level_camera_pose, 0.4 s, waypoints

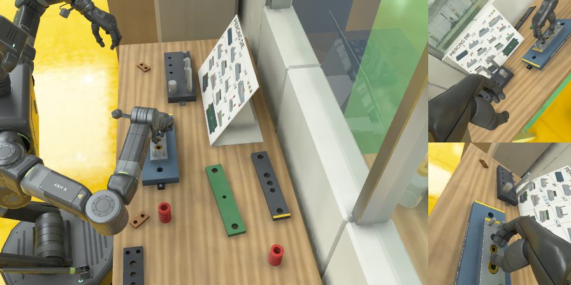R -177 1094 1018, 0 100 2, 26 -2 97, 19, tips 15 28 124, 24 63 125, 5 62 125, -10 43 56, -22 42 51. L -372 940 1330, 0 100 0, -98 0 18, 23, tips 15 -28 125, 24 -66 125, 7 -66 125, -10 -40 66, -21 -39 59. Base. Camera 1163, 1 74 67, 100 -1 0
R456773504500600502526498597019t500500500i500500500m500500500r500500500l500500500 L407735582500600500402500518023t500500500i500500500m500500500r500500500l500500500 B500500500

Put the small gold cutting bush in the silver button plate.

R457763493500600502537498593040t500490500i500511500m501513500r500498505l500498504 L407735583500600501402500518024t500499500i500499500m500499500
